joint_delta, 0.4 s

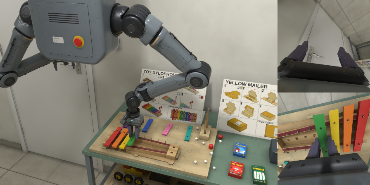R joints 16 52 -91 119 -36 -62 123, 105 -189 92, 0 -1 -100, 0 100 -1, 25. L joints -26 30 -6 138 32 -90 26, 347 365 313, 39 27 -88, -57 82 0, 94. Torso joints 655. Base. Camera -972 -651 944, 83 33 -46, 36 -93 -3

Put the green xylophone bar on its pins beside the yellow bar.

R502492485472541514468477 B500500500
